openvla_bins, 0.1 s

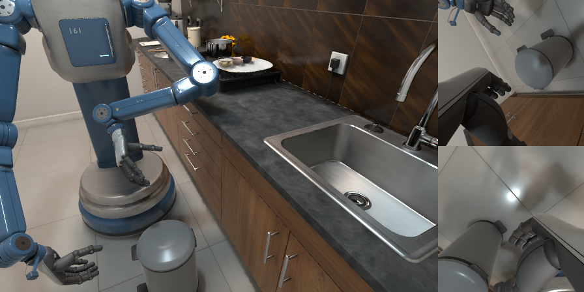R -480 445 953, 76 0 65, -29 89 34, 100, tips 21 6 177, 30 127 178, 6 127 178, -18 128 173, -39 130 154. L -283 83 1037, 88 38 28, 24 -86 44, 136, tips 21 15 175, 30 -147 178, 6 -149 178, -18 -150 173, -39 -143 148. Camera 1280, 0 -84 -54

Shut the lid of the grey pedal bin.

done
